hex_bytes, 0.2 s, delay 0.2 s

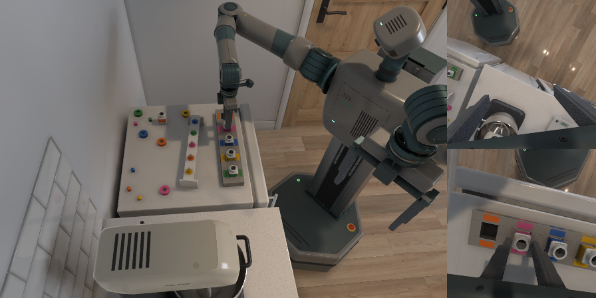R 49 1013 925, 0 100 0, 17 0 -99, 41. L 323 589 324, 0 100 0, 64 0 -77, 128. Base. Camera 1940, 3 79 61, 100 -3 0

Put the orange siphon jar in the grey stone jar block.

5F573C77E7F880181BA57800800800800800800000800800800
